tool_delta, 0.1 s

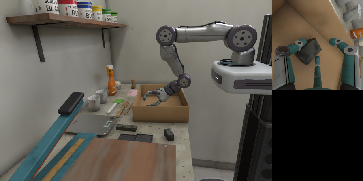R 51 365 831, -75 61 24, 5 -32 95, 57, tips 0 -35 123, 30 17 123, -31 18 123. Camera 1270, -2 32 95, 100 5 0

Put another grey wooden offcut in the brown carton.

R529501482503501497490t500505500i496498500m505497500
